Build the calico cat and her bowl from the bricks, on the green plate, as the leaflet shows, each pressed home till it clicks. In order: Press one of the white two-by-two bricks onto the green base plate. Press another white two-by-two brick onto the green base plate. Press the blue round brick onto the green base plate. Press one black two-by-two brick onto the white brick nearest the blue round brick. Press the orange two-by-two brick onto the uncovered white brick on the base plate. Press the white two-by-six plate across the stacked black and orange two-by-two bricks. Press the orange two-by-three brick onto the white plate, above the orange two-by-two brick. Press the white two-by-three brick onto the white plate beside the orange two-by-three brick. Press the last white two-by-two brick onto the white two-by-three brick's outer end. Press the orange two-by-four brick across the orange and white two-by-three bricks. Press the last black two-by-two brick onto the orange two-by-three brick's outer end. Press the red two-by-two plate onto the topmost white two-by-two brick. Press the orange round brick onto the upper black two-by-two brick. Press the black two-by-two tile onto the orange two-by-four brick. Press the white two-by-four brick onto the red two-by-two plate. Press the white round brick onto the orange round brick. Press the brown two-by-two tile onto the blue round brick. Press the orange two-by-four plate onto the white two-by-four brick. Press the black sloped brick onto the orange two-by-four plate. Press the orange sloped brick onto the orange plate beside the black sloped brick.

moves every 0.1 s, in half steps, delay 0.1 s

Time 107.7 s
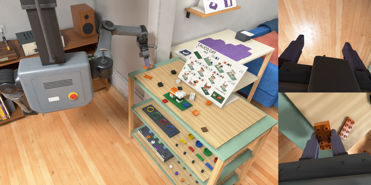C538 R526725622522591466512463408030e453642599 L318787601500600500595500532094e334742512

R541436423508528505500
R546448413510532505500
R550458408510534503500
R550468406512536503500
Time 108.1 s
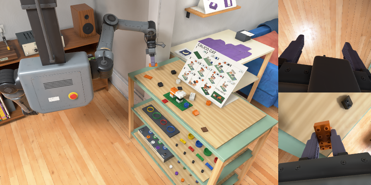C538 R535712604511595469493470405030e459629595 L318787601500600500595500532094e334742512

R552474404512536503500
R552480404512536501500
R552484404512536501500
R551488402512536499500
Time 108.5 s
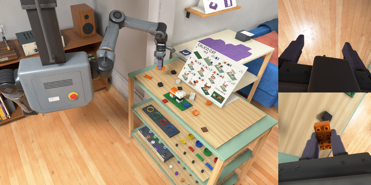C538 R547707583501597477466479408030e471622590 L318787601500600500595500532094e334742512

R553492400514538499500
R553496402514538497500
R553502402512538497500
R553506402512538495500
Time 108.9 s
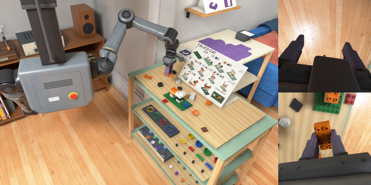C538 R559705561497599488441489420030e486617581 L318787601500600500595500532094e334742512

R552510406512536493500e571502455
R543514419510532493500
R534518436508524495500
R521520460504514498500
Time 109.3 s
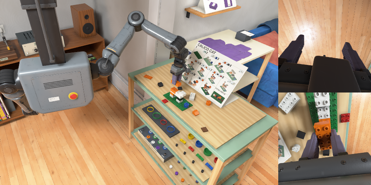C538 R570708542499600497422497438030e502616571 L318788601500600500595500532094e334742512

R511520481502508498500
R504512494
hold
hold
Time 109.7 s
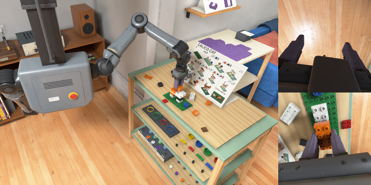C538 R572711538500600499419499442030e507618568 L318787601500600500595500532094e334742512

hold
R498510502
R498520502
R498522500
R500520498
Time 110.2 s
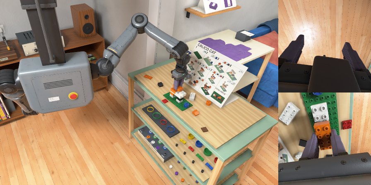C538 R572713538500600499419499442030e507619569 L318787601500600500595500532094e334742512

R502514498
R500508498
R500506500
R498508500
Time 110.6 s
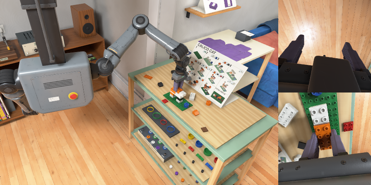C538 R572717537500600499419499442030e508620569 L318787601500600500595500532094e334742512

R498508500
R496514500
R494518498
R494522498
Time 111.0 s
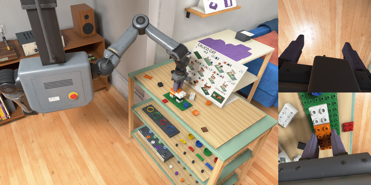C538 R572717537500600499419499442030e508620569 L318788601500600500595500532094e334742512

R492526499
R492526499
hold
R490526499
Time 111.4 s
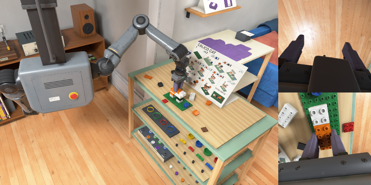C538 R572718537500600499419500442030e508621569 L319788601500600500595500532094e334742512

R490526499500500500500
hold
R492524499500500502514
R494512498
R498502500
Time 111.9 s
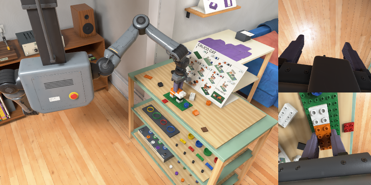C538 R572718537500600499419500441030e508621569 L319788601500600500595500532094e334742512

R498500500
R500498500500500500500
hold
hold
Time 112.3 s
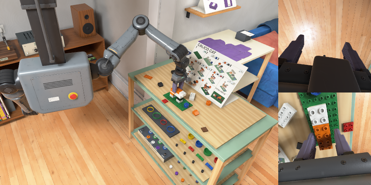C538 R571718537500600499419499442044e509621569 L318787601500600500595500532094e334742512

hold
hold
R500484506
R501464520500502500500
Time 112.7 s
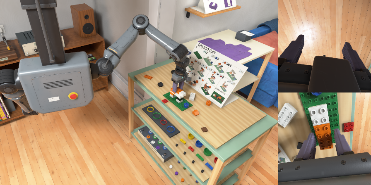C538 R572718537500600499419499442044e509620569 L318787601500600500595500532094e334742512

R503458550500506500500
R505462580500508500500
R507472600500510500500
R508480612502512500500
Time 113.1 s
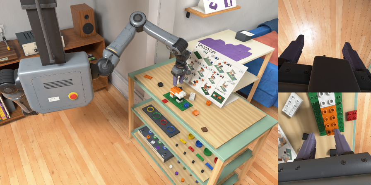C538 R572709548500600499417499445044e503616570 L318787601500600500595500532094e334742512

R508488616502512500500
R510494616500512500500
R508500616500512500500
R508508616502512500500
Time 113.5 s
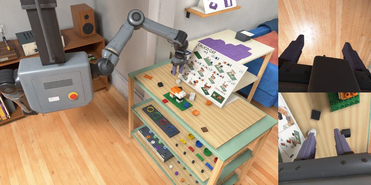C538 R574706573500600499412499453044e500614570 L318787601500600500595500532094e334742512

R508516616502512500500
R508524614500512500500
R507536608500512498500
R507550600502510498500
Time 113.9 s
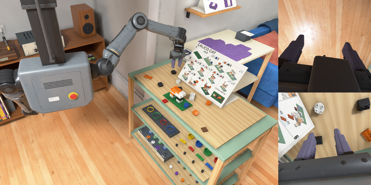C538 R575709599499600499408499461044e505619571 L318787601500600500595500532094e334742512

R505560576502508500500
R505560548502506500500
R504550524
R500536506
